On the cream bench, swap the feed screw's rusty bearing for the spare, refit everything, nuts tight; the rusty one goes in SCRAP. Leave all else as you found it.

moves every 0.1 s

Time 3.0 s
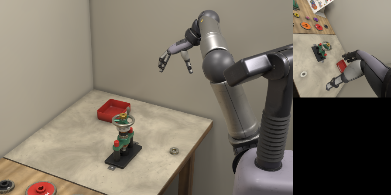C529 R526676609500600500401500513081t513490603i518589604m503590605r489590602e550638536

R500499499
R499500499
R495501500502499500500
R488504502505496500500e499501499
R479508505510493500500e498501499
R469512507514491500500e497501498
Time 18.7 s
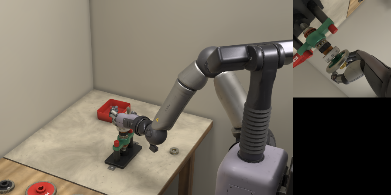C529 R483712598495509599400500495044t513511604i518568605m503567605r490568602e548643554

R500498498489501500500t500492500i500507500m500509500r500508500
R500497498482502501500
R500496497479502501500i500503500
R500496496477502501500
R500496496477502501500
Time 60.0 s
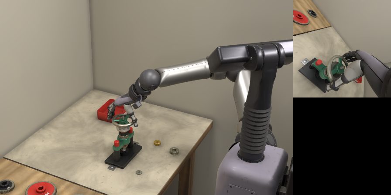C529 R481718594500600500411500545081t513489603i517588604m503588605r489588601e576669598

Rt500508502i500492502m500489501r500493501
Rt500495498i500493501m500495500r500494500
Rt500495498i500498500m501500500r500493500
Rt500515502i500489501m500496500
Rt501538501i500478500m500489499
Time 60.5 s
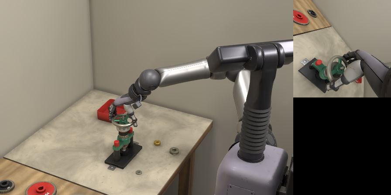C529 R481718594500600500411500545078t513490603i517580605m504581605r489578602e576669598

Rt502552495i499469498m500484499
Ri499468498m500484499
Rt503555494i499462494m501477497r500491500
hold
hold
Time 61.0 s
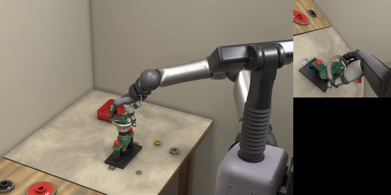C529 R481718594500600500411500545073t513493604i518579605m503579606r489575602e576669598

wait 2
R500498499
R500496499
R500490499e500501501
R500484499
R500476499
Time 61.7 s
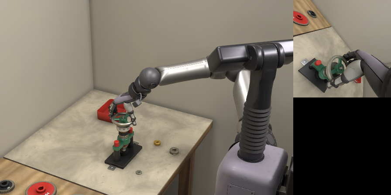C529 R481716595500600500411500545073t513493604i518579605m503579606r489575602e576669598

R501471498
R501470492
R503474483t501557494m501480497r501493500
R505488466
R508504451
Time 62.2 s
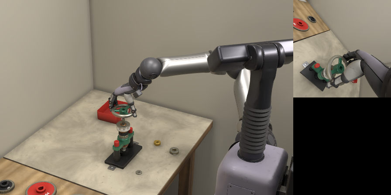C529 R481706590500600500411500545073t513493604i518579605m503579606r489575602e577665596

R510520442e494492494
R511530439e489493493
R510539442e483494493
R509546446e477494491
R508552454e472498492
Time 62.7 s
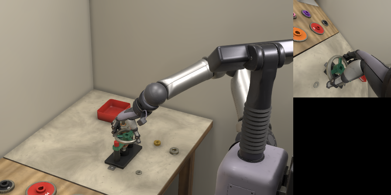C529 R485719566500600500411500545073t513493604i518579605m503579606r489575602e571661593

R507556461e469502493
R506556472e468508495
R504553481e470512497
R503547489
R502540494
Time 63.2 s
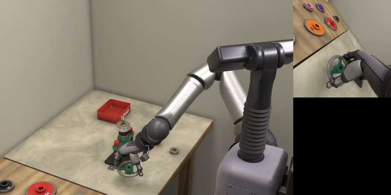C529 R487742555500600500411500545073t513493604i518579605m503579606r489575602e559664591

R501531497
R501522498
R500512499
R500505499
hold
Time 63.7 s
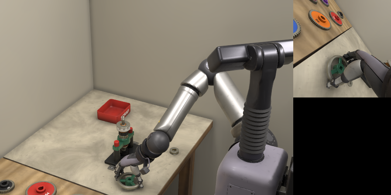C529 R487751555500600500411500545073t513493604i518579605m503579606r489575602e554668591

Rt500556494r502493500
hold
hold
R501499499t500529502i499481499m500490499r500496500
Rt501500500i499500500m499500500r499500500
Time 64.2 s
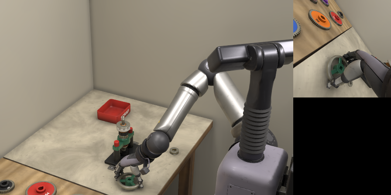C529 R487752555500600500411500545074t513493604i518579605m504579606r490575602e554668591

Rt501499499i500502500m500501500r500501500
R500499499t500498498i500503500m500503500r500503500
Rt500497498i500503500m500503500r500504500
Rt499493496i500510498m500512498r500512500
Rt497488494i500514495m500515495r500518496
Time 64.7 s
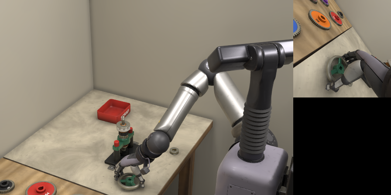C529 R487751555500600500411500545081t513488601i518585605m503584606r489581602e554668591

Rt498492496i500512495r500517496
Rt500497499
Rt503502501
R500494499
R500483499
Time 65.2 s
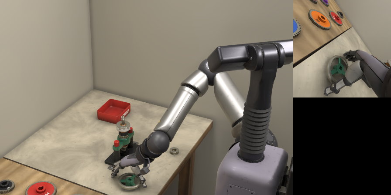C529 R487751555500600500411500545081t514482599i518597600m503597601r489597598e554668591

R500469501
R499456504t499500500
R498447511e530484502
R496443519e534489505
R495443528e534494507
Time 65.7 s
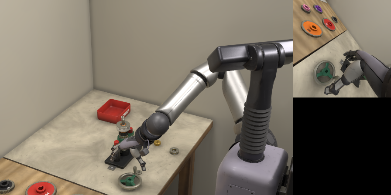C529 R487734558500600500411500545081t513482599i518597600m503597601r489597598e564662591

R494446537e532499507
R493451544e528503508
R492456550e523506508
R491462554e517508508
R491469557e511509507
